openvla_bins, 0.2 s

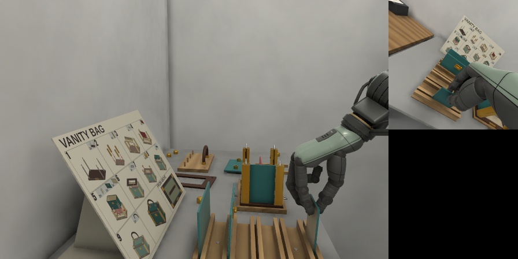R 242 153 607, -2 98 19, -98 -6 21, 0, tips 19 46 148, 31 63 150, 8 65 149, -13 48 77. Base. Camera 373, -1 -98 -18

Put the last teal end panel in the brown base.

128 125 127 128 128 128 0 128 128 128 128 128 128 128 128 128 128 128 126 128 128 128
